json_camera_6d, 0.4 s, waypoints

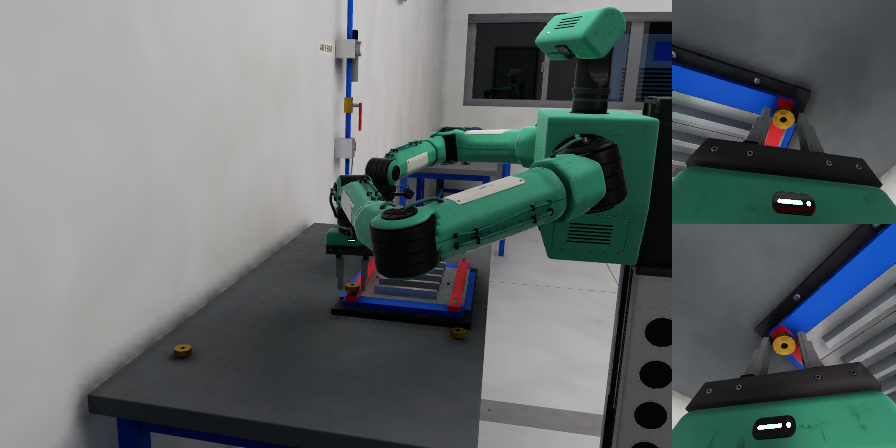R 118 66 1692, -2 97 23, 67 18 -72, 39. L 35 133 1385, -1 97 23, -99 -4 11, 39. Base. Camera 1356, 1 -97 -23
{"right": {"position": [0.118, 0.066, 1.692], "rotation": [0.740, -0.141, 0.658, 0.673, 0.180, -0.718], "gripper": 0.039}, "left": {"position": [0.035, 0.133, 1.385], "rotation": [-0.118, 0.228, -0.967, -0.993, -0.040, 0.112], "gripper": 0.039}, "base": [0.000, 0.000, 0.000]}

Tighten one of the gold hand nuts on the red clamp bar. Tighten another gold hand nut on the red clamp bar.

{"right": {"position": [0.119, 0.065, 1.692], "rotation": [0.983, -0.027, 0.181, 0.183, 0.227, -0.956], "gripper": 0.014}, "left": {"position": [0.036, 0.134, 1.385], "rotation": [-0.617, 0.175, -0.767, -0.787, -0.156, 0.597], "gripper": 0.017}, "base": [0.000, 0.000, 0.000]}
